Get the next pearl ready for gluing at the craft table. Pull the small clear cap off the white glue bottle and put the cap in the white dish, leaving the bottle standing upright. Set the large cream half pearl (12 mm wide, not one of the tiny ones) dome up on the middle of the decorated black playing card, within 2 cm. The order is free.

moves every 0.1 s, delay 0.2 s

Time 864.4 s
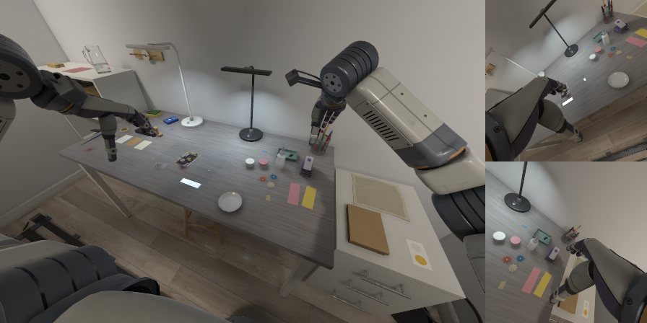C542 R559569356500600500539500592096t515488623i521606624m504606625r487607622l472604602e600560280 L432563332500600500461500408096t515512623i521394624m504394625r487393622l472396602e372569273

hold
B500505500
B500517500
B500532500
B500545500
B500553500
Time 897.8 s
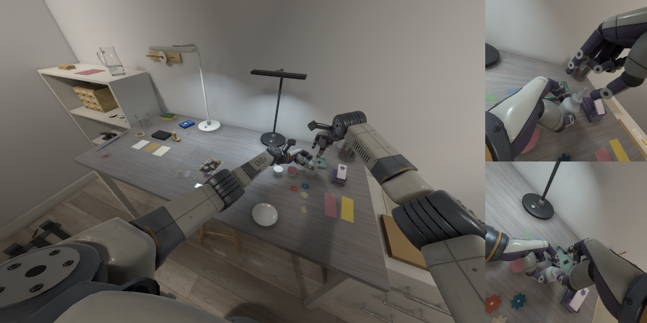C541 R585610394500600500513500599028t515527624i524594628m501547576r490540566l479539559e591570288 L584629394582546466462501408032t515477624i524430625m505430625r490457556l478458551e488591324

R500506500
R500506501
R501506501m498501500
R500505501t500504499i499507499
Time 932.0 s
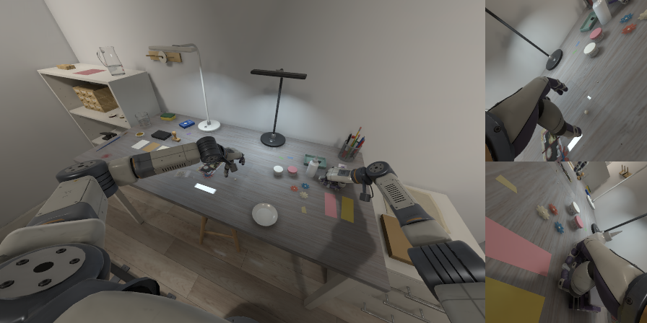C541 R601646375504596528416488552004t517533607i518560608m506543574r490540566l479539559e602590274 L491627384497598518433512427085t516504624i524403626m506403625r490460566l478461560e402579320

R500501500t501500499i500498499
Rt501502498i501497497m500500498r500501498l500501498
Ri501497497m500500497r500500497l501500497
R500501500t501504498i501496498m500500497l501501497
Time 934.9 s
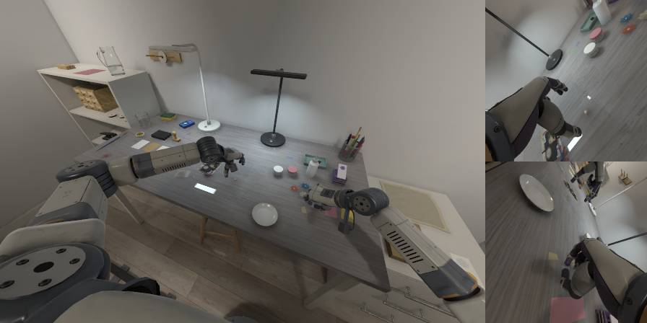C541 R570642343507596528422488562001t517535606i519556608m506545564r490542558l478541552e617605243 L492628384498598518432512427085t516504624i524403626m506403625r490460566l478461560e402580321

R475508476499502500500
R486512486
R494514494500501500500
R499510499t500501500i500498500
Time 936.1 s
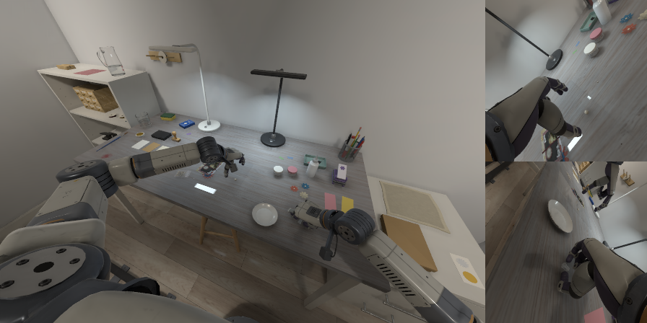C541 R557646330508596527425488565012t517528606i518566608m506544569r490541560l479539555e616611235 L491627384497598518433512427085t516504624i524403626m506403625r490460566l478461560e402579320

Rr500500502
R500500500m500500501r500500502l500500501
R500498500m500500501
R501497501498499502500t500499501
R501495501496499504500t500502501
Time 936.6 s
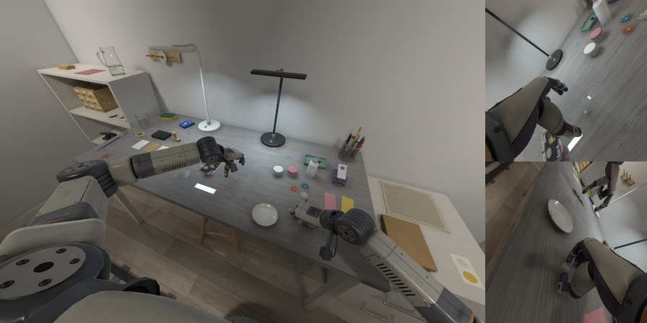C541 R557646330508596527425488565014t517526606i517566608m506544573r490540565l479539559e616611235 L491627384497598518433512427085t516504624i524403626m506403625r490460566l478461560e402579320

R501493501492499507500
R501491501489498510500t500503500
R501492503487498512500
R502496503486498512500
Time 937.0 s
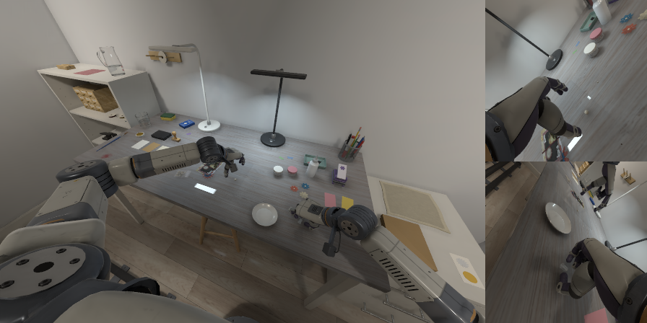C541 R557645330503598521425488565013t518526607i517566608m506544574r490540566l479539559e617609236 L491627384497598518433512427085t516504624i524403626m506403625r490460566l478461560e402579320

R502499502485497513500
R502500502486497513500
R501500502487498511500
R501500502489499509500
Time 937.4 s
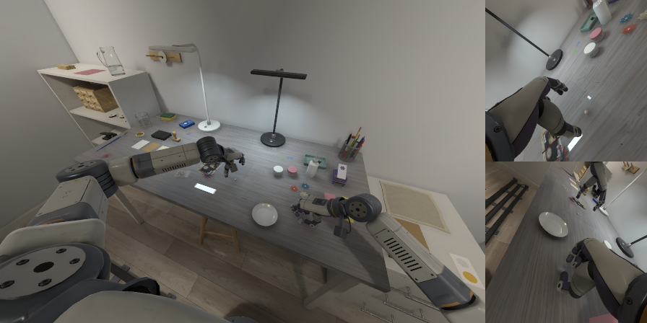C541 R557643330485599501425488565012t518528607i517566608m506544574r490540566l479539559e616606242 L491627384497598518433512427085t516504624i524403626m506403625r490460566l478461560e402579320

R500500501492499507500
R500501500495499505500
R500500501497499503500
hold
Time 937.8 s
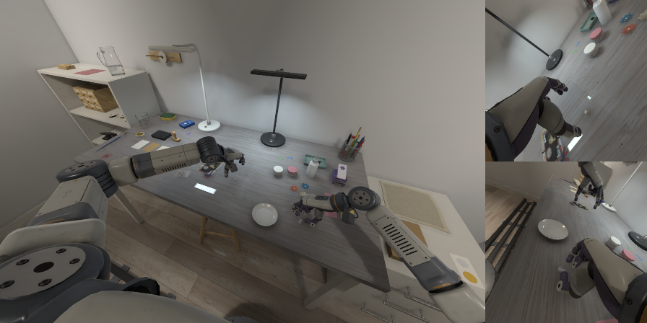C541 R557642330472595485425488565012t518528607i517566608m506544574r490540566l479539559e614607247 L491627384497598518433512427085t516504624i524403626m506403625r490460566l478461560e402579320

R501500500499500500500
hold
hold
hold
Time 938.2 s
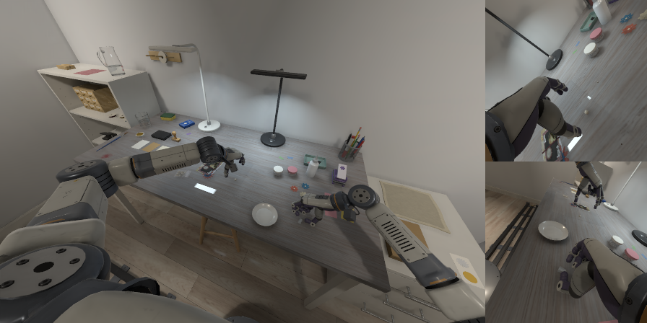C541 R557642330469593482424488564012t518528607i517566608m506544574r490540566l479539559e613607248 L491627384497598518433512427085t516504624i524403626m506403625r490460566l478461560e402579320

R500501501
R499504501500498500500
R499506500500496500500
R499507500
R500507500
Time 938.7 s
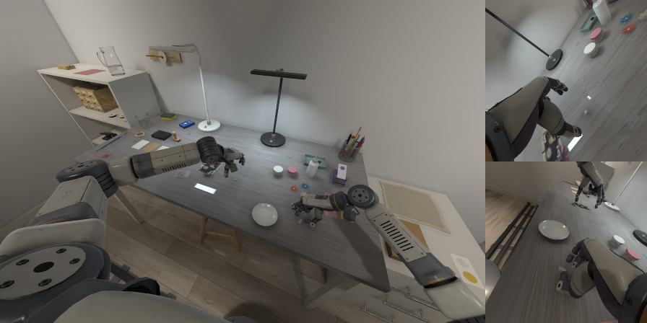C541 R557643331470593481423488563012t518528607i517566608m506544574r490540566l479539559e613607248 L491627384497598518433512427085t516504624i524403626m506403625r490460566l478461560e402579320

R500506500
R500504500
R499503500
hold
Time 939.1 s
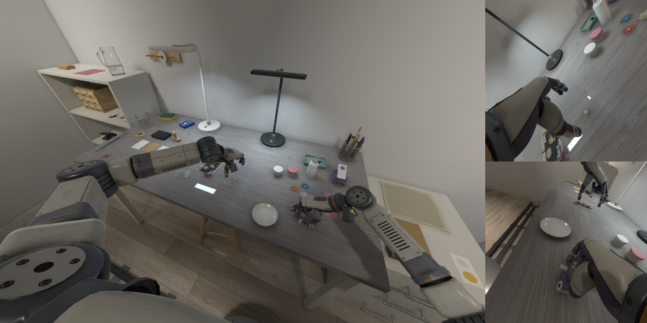C541 R557646331470593481422488562012t518528607i517566608m506544574r490540566l479539559e612607249 L491627384497598518433512427085t516504624i524403626m506403625r490460566l478461560e402579320

R500502500
Rt500504500i501495500
hold
Ri501495500
Rt499502500i500495500
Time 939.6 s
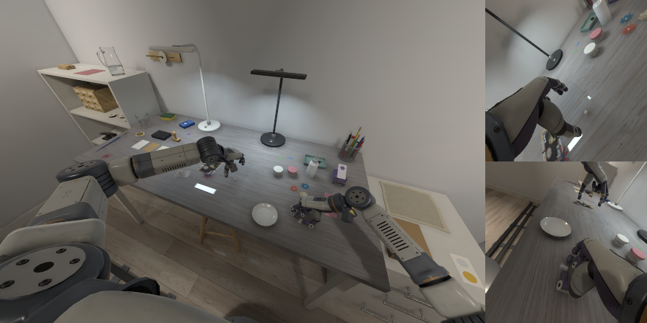C541 R557646331470594481422488562008t518530606i518564608m506544574r490540566l479539559e611608249 L491627384497598518433512427085t516504624i524403626m506403625r490460566l478461560e402579320

Ri500495500
Rt499502501i500495500
Rt500503501i501495500
Rt500503501
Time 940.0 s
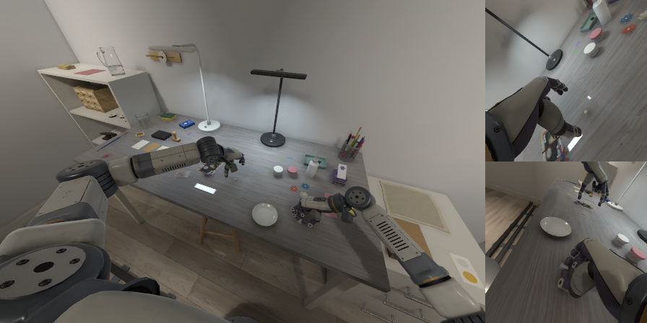C541 R557647331470593481422488562002t518533606i518558608m506544574r490540566l479539559e611608249 L491627384497598518433512427085t516504624i524403626m506403625r490460566l478461560e402579320

Rt500500499i500498498r500500499
Rt500502498i500496497m500500497r500500497l501501498
hold
Rm500500497r500500497l501500497
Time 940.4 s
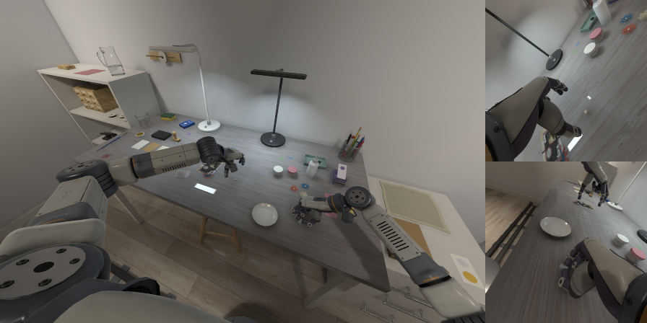C541 R557647331470594481422488562000t518534606i519556608m506544574r490540566l479539559e611608249 L491627384497598518433512427085t516504624i524403626m506403625r490460566l478461560e402579320

Ri500498499m500500497r500500497l500500498
Rm500500497l500500498
Rr500501498
R500500500l500501499
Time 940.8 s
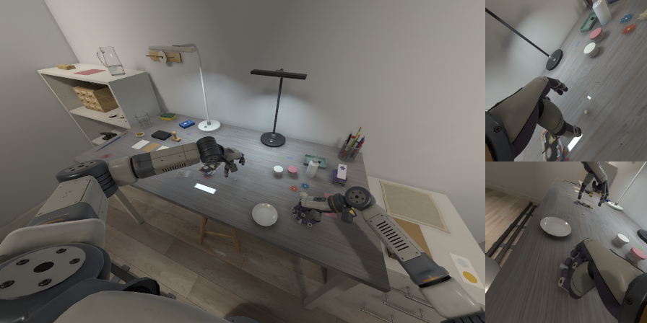C541 R557647331470593481422488562000t518535606i519555608m507544570r490540562l479539556e611608249 L491627384497598518433512427085t516504624i524403626m506403625r490460566l478461560e402579320

hold
R500499500
R500497500
R500496500
R500495500501500499500
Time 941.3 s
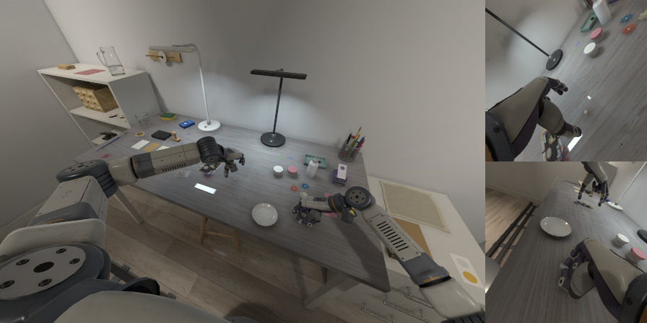C541 R557646331470593481422488562000t518535606i519556608m507544568r490541560l478540555e611608249 L491627384497598518433512427085t516504624i524403626m506403625r490460566l478461560e402579320

R500494499504500497500
R499493499508501494500
R499493499510501491500
R499494499512501488500
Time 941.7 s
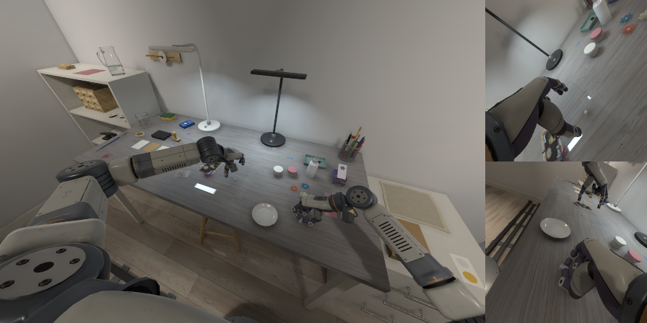C541 R557644330473595484422488561000t518535606i519556608m507544568r490541560l478540555e612607248 L491627384497598518433512427085t516504624i524403626m506403625r490460566l478461560e402579320

R499495499514500487500
R499496498515500487500
R499496498515501487500
R499497498515501486500
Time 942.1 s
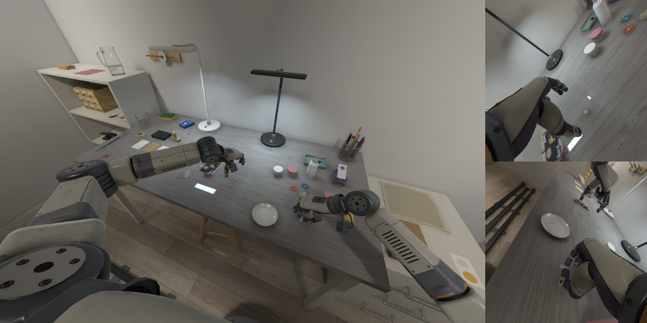C541 R557642331489599503421490560000t518535606i519556608m507544568r490541560l478540555e616606244 L491627384497598518433512427085t516504624i524403626m506403625r490460566l478461560e402579320

R499498498515501486500
R499499498515501486500
R498500498515500487500
R499500498515500486500
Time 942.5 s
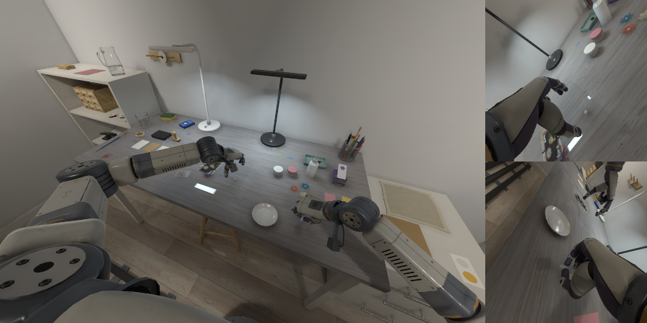C541 R557641331509597525420493559000t518535606i519556608m507544568r490541560l478540555e618606240 L491627384497598518433512427085t516504624i524403626m506403625r490460566l478461560e402579320

R499501498515501486500
R499500498515501487500
R499501498515501486500
R499501499515501486500
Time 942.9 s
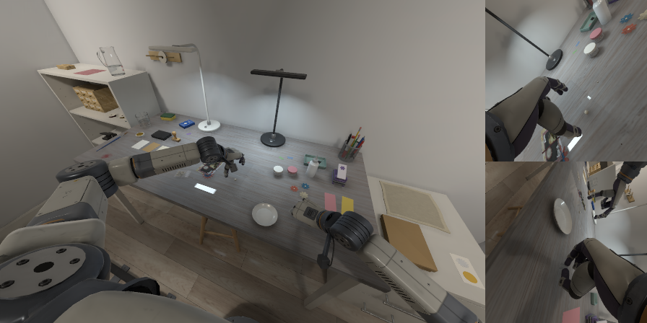C541 R557640331527585544419495559000t518535606i519556608m507544568r490541560l478540555e617610235 L491627384497598518433512427085t516504624i524403626m506403625r490460566l478461560e402579320

R498502499515500486500
R498502498515500486500
R499502498515501486500
R500503499514501487500
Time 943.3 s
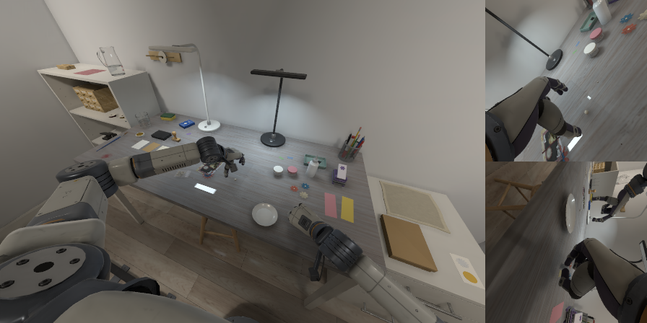C541 R557640331542567561419498558000t518535606i519556608m507544568r490541560l478540555e613615230 L491627384497598518433512427085t516504624i524403626m506403625r490460566l478461560e402579320

R500503499513501489500
R500503499510501491500
R499502499508500493500
R499502499505500495500
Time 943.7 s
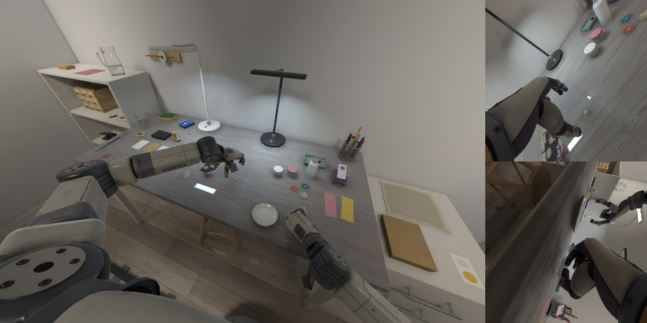C541 R558640331553546571420500559000t518535606i519556608m507544568r490541560l478540555e608621223 L491627384497598518433512427085t516504624i524403626m506403625r490460566l478461560e402579320

R500501500503500497500
hold
hold
R500500500
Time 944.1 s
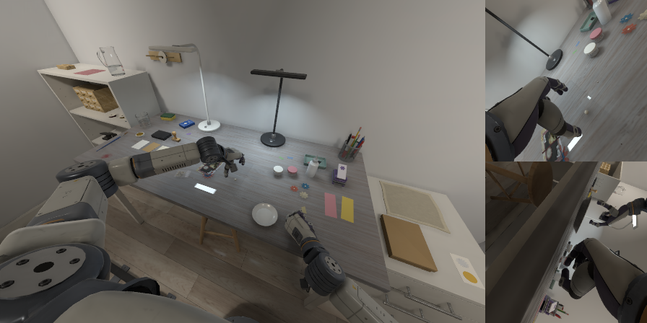C541 R557640330556537574420502560000t518535606i519556608m507544568r490541560l478540555e605624220 L491627384497598518433512427085t516504624i524403626m506403625r490460566l478461560e402579320

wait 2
R500502500
R500504500
R500505500
R500504500
hold
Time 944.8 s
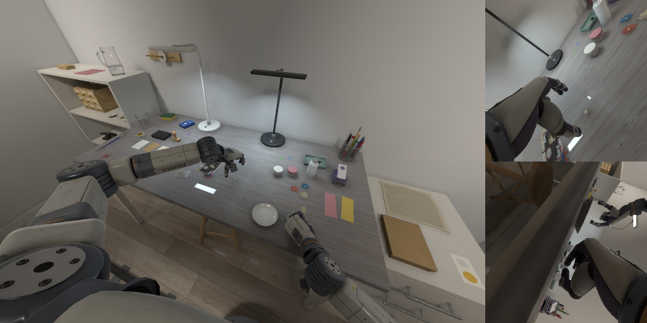C541 R558642330556538574420502560000t518535606i519556608m507544568r490541560l478540555e605624220 L491627384497598518433512427085t516504624i524403626m506403625r490460566l478461560e402579320

R500501500
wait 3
R500501500
Ri500498499
Rt500501500i500499500
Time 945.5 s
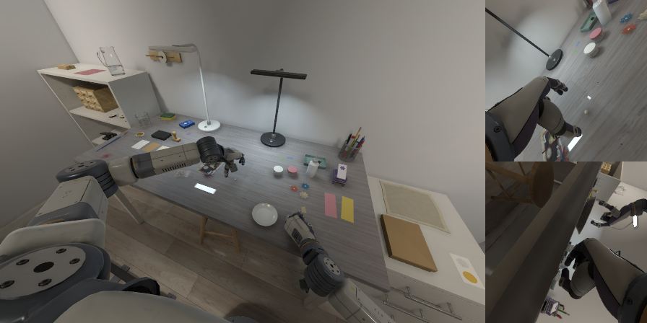C541 R558642331556537574420502560000t518535606i519556608m507544568r490541560l478540555e604624219 L491627384497598518433512427085t516504624i524403626m506403625r490460566l478461560e402579320

Rt500499500i500501500
Rt500496501i500503500
Rt500493500i499508500m500500501r500500501
Ri499509500m500500502r500500502l500500502
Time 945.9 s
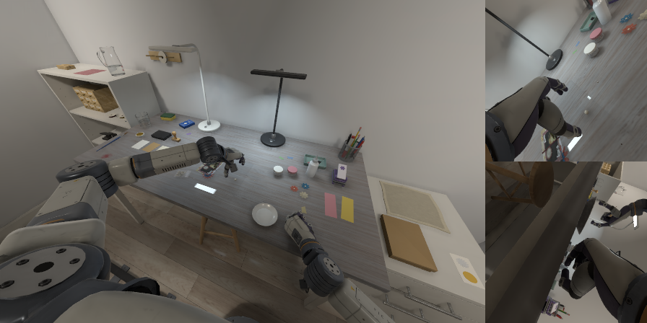C541 R558643331556537574420502560001t518534606i519556608m507544568r490541560l478540555e604624219 L491627384497598518433512427085t516504624i524403626m506403625r490460566l478461560e402579320

Rt500497500m500500504r500499503
Rm500500504r500499503
Rt499496500i499505499m500500503r500499503l500500502
R500498500i499504500m500500502r500500502
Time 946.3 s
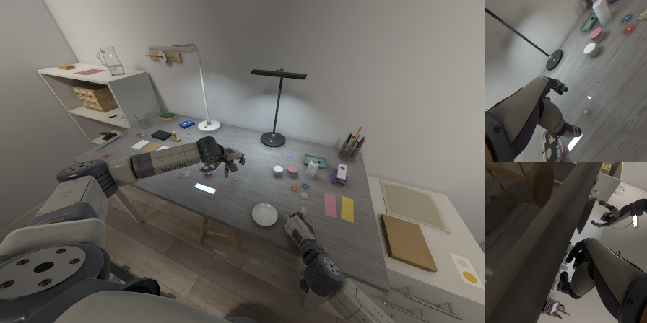C541 R558643331556538574420502560011t518528606i518565608m507544571r490541563l478540557e604624219 L491627384497598518433512427085t516504624i524403626m506403625r490460566l478461560e402579320

R500496500r500500502
R500492500i500501500
R500488500l501499501
R500485500
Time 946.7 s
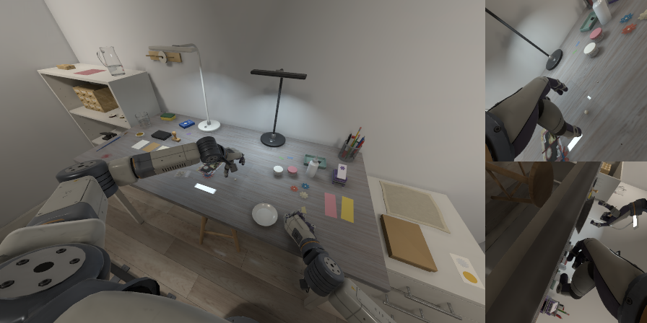C541 R558642330556538574420502560017t517524606i517569608m507544574r490540566l478540558e605624220 L491627384497598518433512427085t516504624i524403626m506403625r490460566l478461560e402579320

R500485500
R500487500
R500491500
R500494500
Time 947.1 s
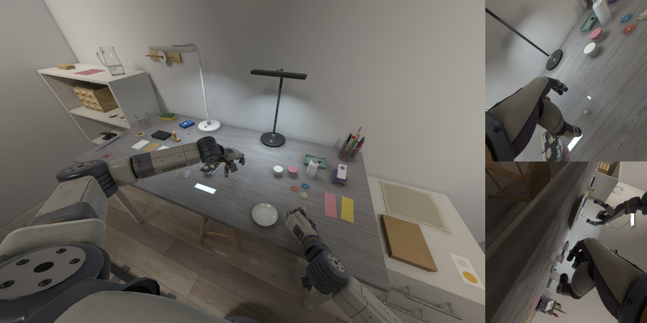C541 R557636330556538574420502560017t517524606i517569608m507544574r490540566l479539559e606623221 L491627384497598518433512427085t516504624i524403626m506403625r490460566l478461560e402579320

R500497500
hold
hold
hold
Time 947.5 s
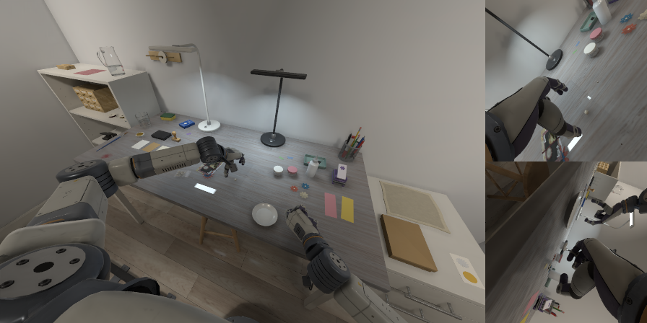C541 R557633330556538574420502560017t517524606i517569608m507544574r490540566l479539559e607622222 L491627384497598518433512427085t516504624i524403626m506403625r490460566l478461560e402579320

Rt500500501i499501502
Rt501495509i498508511
Rt501482517i498522517
Rt500470516i499529513
Rt501471508i501523505
Rt498481500i501514499
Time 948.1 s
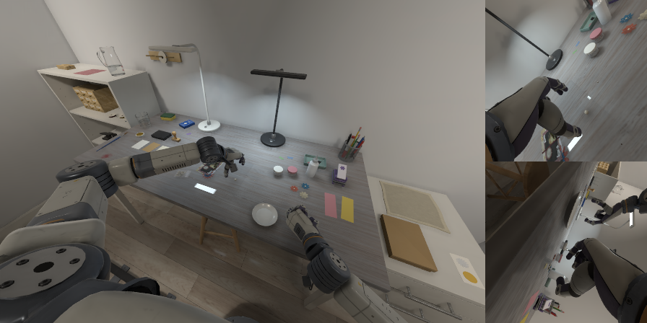C541 R557633330556537574420502560036t518513620i514585623m507544574r490540566l479539559e607622222 L491627384497598518433512427085t516504624i524403626m506403625r490460566l478461560e402579320

hold
hold
Rt499498500
Ri500501500
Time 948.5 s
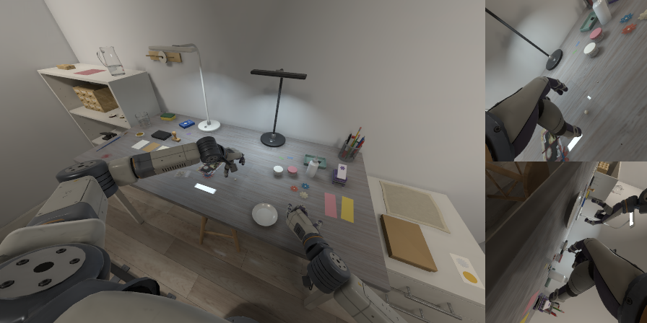C541 R557634330556538574420502560070t516489623i515605624m507544574r490540566l479539559e607622222 L491627384497598518433512427085t516504624i524403626m506403625r490460566l478461560e402579320

hold
Rt500505501i500496501
R500500500500501501500t500517502i500482502
R500499500499503504500
R500498500497506507500t500513500i500486500
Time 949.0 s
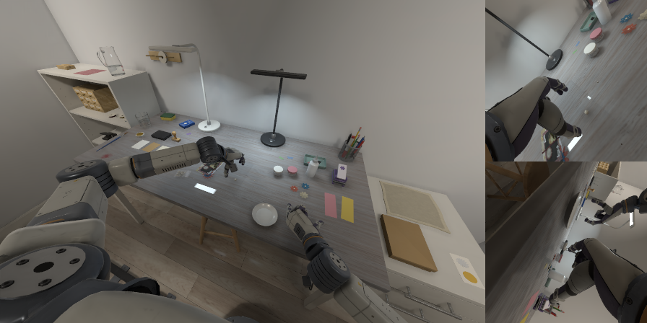C541 R557634330556538574420502560071t515489623i515605624m507544574r490540566l479539559e607622222 L491627384497598518433512427085t516504624i524403626m506403625r490460566l478461560e402579320

R499498501496509510500t500510500i500488500
R499498501495510513500t499511500i499488500
R500498501494511514500t500512500i500487500
R500497500494511514500t500510500i500488500
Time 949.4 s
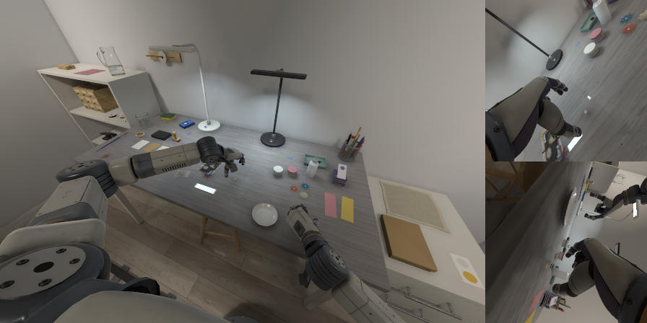C541 R557633330558545568425497566043t516507625i515585625m507544574r490540566l479539559e604624223 L491627384497598518433512427085t516504624i524403626m506403625r490460566l478461560e402579320

R499497500495512514500t500509500i500490500
R500498501495512514500t500509500i500495500e486506510
R500498501494512514500t500501499i500497499
R501498501494511514500t501505499i501492499m500500498r500500498l500500499
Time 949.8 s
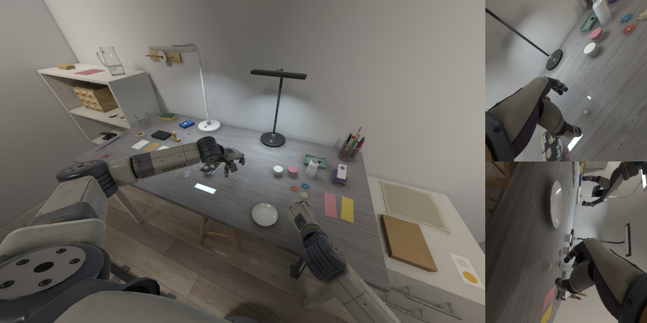C541 R557633330557562554438488578022t515519625i515570625m507544574r490540566l479539559e597628226 L491627384497598518433512427085t516504624i524403626m506403625r490460566l478461560e402579320

R500498501494511514500t500501500i500501500m500500501r500501500l500500501
R501498501494512514500t500505500i500498500m499500500r500500499l501500500
R501498501495512514500t499500500i499503500l501500500
R501499501495511514500t500502500i500498500r500499500
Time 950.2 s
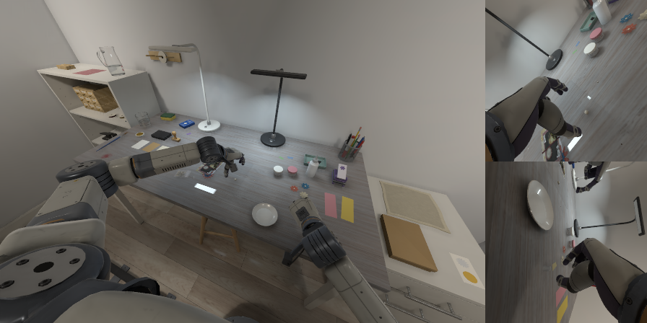C541 R557633330550577539454485588014t516525624i516564625m507543573r490540565l479539559e592630230 L491627384497598518433512427085t516504624i524403626m506403625r490460566l478461560e402579320

R501499501494512514500i500501500m500500501r500500501l500500501
R502498501494512514500t500503500i500498500m501500500l500500501
R502498501495511513500t500501500i500501500m500500501e492500510
R501499500494511514500e500497511
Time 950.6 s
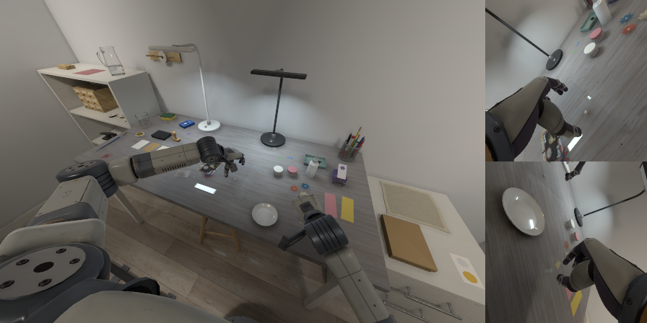C541 R557633330538589525474485595012t515527624i516565625m506544574r490540566l479539559e585632234 L491627384497598518433512427085t516504624i524403626m506403625r490460566l478461560e402579320

R502500500494512514500t500499500e505494512
R502502501494512514500e507494510
R502505502495511513500
R502506502495510512500e502498504
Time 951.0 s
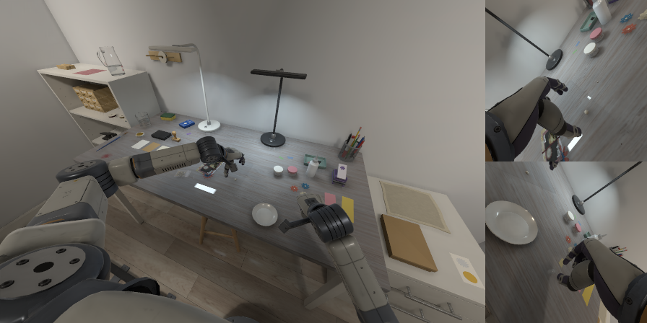C541 R557633329522597512493490599012t515528624i516566625m506544575r490540566l479539560e583631238 L492628384497598518433512427085t516504624i524403626m506403625r490460566l478461560e402580321

R501506500496508510500e507496503
R502503500497506507500e508496502
R501502500498504505500
R501501501499503503500
